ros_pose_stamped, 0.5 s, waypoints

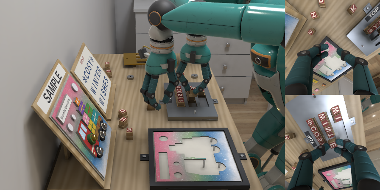R 429 95 920, 0 0 -100, -86 51 0, 12, tips 0 -15 145, 12 16 146, -12 11 145. L 561 209 954, 0 -1 -100, -89 -46 0, 20, tips 0 19 145, 12 -18 147, -12 -18 147. Base. Camera 759 965 1408, -17 -86 -49, -98 20 -1
right_pose: {position: {x: 0.4289, y: 0.0947, z: 0.9197}, orientation: {x: 0.496, y: -0.869, z: 0.002, w: 0.000}}
right_gripper: {position: 0.0119}
right_thumb: {thumb_x: 0.0000, thumb_y: -0.0154, thumb_z: 0.1451}
right_index: {index_x: 0.0115, index_y: 0.0159, index_z: 0.1463}
right_middle: {middle_x: -0.0115, middle_y: 0.0111, middle_z: 0.1449}
left_pose: {position: {x: 0.5613, y: 0.2091, z: 0.9541}, orientation: {x: 0.854, y: -0.520, z: 0.003, w: 0.005}}
left_gripper: {position: 0.0204}
left_thumb: {thumb_x: 0.0000, thumb_y: 0.0193, thumb_z: 0.1454}
left_index: {index_x: 0.0115, index_y: -0.0181, index_z: 0.1465}
left_middle: {middle_x: -0.0115, middle_y: -0.0182, middle_z: 0.1472}
base: {forward: 0.0000, left: 0.0000, turn_left: 0.000}

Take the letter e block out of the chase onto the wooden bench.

right_pose: {position: {x: 0.4344, y: 0.0866, z: 0.9350}, orientation: {x: 0.484, y: -0.875, z: 0.002, w: 0.000}}
right_gripper: {position: 0.0095}
right_thumb: {thumb_x: 0.0000, thumb_y: -0.0146, thumb_z: 0.1452}
right_index: {index_x: 0.0115, index_y: 0.0121, index_z: 0.1456}
right_middle: {middle_x: -0.0115, middle_y: 0.0132, middle_z: 0.1458}
left_gripper: {position: 0.0205}
left_thumb: {thumb_x: 0.0000, thumb_y: 0.0194, thumb_z: 0.1453}
left_index: {index_x: 0.0115, index_y: -0.0177, index_z: 0.1465}
left_middle: {middle_x: -0.0115, middle_y: -0.0177, middle_z: 0.1470}
